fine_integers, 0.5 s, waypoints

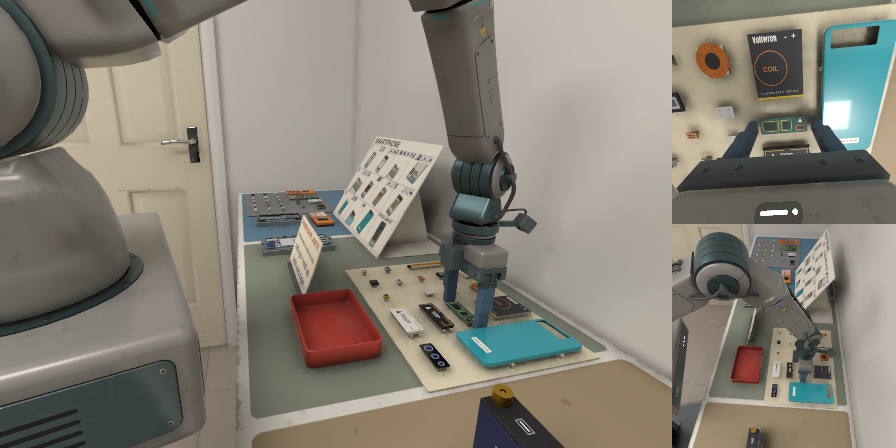R 596 -1 22, 0 0 -100, -25 -97 0, 76. Base. Camera 148 -350 323, 48 83 -29, 87 -49 1
59594,-113,2224,-31150,4037,39,7599,0,0,0

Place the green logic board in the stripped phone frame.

59569,-91,2231,-31147,4035,33,6600,9,0,1
